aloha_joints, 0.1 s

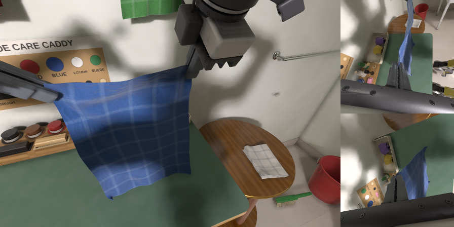R joints 111 38 -70 119 91 -101 -18, 403 -103 1148, 51 8 -86, -85 -14 -51, 2. L joints 105 67 -67 130 108 -69 -19, 365 127 1147, 40 -58 -70, -91 -15 -39, 2. Torso joints 378. Base. Head -10 37. Camera 126 -15 1266, 79 -14 -60, -17 -99 0
[1.828, 1.172, -1.174, 2.271, 1.891, -1.203, -0.332, 0.02, 1.936, 0.656, -1.230, 2.076, 1.580, -1.765, -0.311, 0.02, 0.378, 0.000, 0.000, 0.000, -0.173, 0.645]

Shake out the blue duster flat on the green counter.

[1.809, 1.195, -1.178, 2.316, 1.882, -1.182, -0.311, 0.03, 1.920, 0.671, -1.229, 2.114, 1.591, -1.761, -0.285, 0.03, 0.378, 0.000, 0.000, 0.000, -0.173, 0.643]
